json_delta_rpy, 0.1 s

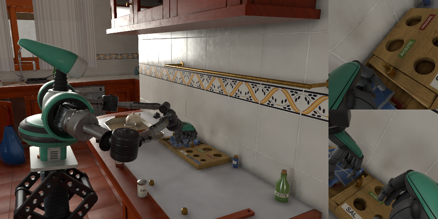R 587 -186 120, 27 26 -93, 90 27 34, 28, tips 15 25 124, 21 68 126, 4 69 125, -13 69 122, -28 70 109. L 659 -41 47, -7 -8 -99, -91 42 2, 23, tips 15 -20 124, 15 -74 125, 7 -44 74, -10 -40 66, -22 -39 60. Base. Camera -86 -1312 591, 43 87 -23, 90 -45 -1

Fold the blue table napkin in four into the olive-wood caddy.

{"right": {"grip": 0.30}, "left": {"position": {"x": 1.0, "y": -1.0, "z": -1.9}, "rotation": {"roll": -1.4, "pitch": 1.1, "yaw": 0.7}, "grip": 0.27, "thumb": {"thumb_x": 0.0, "thumb_y": 1.3, "thumb_z": 0.0}, "index": {"index_x": 0.0, "index_y": -1.2, "index_z": 0.0}}}
